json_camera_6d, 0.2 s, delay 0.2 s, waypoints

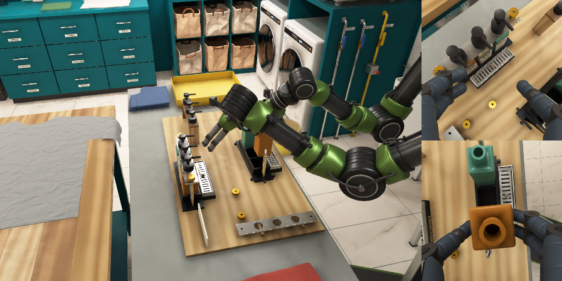R 186 -33 1154, -6 56 83, 98 -14 17, 43, tips 0 -30 144, 12 31 146, -12 31 146. L 18 -5 1037, -40 54 74, 56 -49 67, 68, tips 0 43 146, 12 -41 147, -12 -42 147. Base. Camera 835, -1 -81 -59
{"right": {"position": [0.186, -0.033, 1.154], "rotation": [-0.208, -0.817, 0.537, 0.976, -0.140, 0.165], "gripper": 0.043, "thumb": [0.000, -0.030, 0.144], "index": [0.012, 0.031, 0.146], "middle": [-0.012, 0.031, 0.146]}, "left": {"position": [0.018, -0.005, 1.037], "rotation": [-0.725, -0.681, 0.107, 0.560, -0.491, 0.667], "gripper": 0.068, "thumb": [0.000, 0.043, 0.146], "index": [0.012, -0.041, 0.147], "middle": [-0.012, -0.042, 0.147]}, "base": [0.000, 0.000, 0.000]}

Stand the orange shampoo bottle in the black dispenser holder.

{"right": {"position": [0.177, -0.003, 1.163], "rotation": [-0.207, -0.816, 0.540, 0.976, -0.137, 0.168], "gripper": 0.030, "thumb": [0.000, -0.002, 0.134], "index": [0.012, 0.005, 0.139], "middle": [-0.012, 0.006, 0.139]}, "left": {"position": [0.018, -0.005, 1.037], "rotation": [-0.728, -0.678, 0.104, 0.555, -0.493, 0.670], "gripper": 0.067, "thumb": [0.000, 0.043, 0.146], "index": [0.012, -0.042, 0.147], "middle": [-0.012, -0.041, 0.147]}, "base": [0.000, 0.000, 0.001]}
